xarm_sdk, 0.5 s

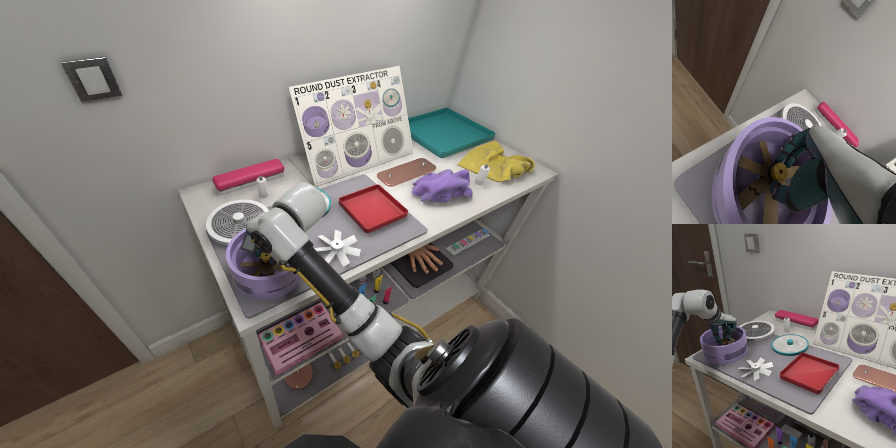R 498 -317 865, 0 0 -100, 100 4 0, 27, tips 15 26 124, 24 68 125, 6 68 125, -10 41 61, -22 40 55. Base. Head -47 42. Camera 74 -66 1425, 47 -54 -69, -73 -68 4
arm.set_servo_cartesian([498.1, -316.6, 865.3, 179.8, -0.3, 92.3])
arm.set_gripper_position(236)
arm.move_thumb(15.4, 26.2, 124.2)
arm.move_index(23.6, 67.7, 125.1)
arm.move_middle(5.9, 68.0, 125.1)
arm.move_ring(-9.5, 40.6, 61.2)
arm.move_little(-21.7, 39.7, 54.8)
base.move(0.0, 0.0, 0.0)
head.move(-46.8, 41.7)

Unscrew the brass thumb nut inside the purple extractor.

arm.set_servo_cartesian([498.9, -314.2, 865.1, 180.3, 0.3, 36.9])
arm.set_gripper_position(159)
arm.move_thumb(15.3, 30.9, 124.2)
arm.move_index(23.5, 63.9, 125.1)
arm.move_middle(5.9, 63.2, 125.1)
arm.move_ring(-9.5, 40.4, 66.1)
arm.move_little(-21.5, 38.8, 59.8)
head.move(-46.6, 41.7)
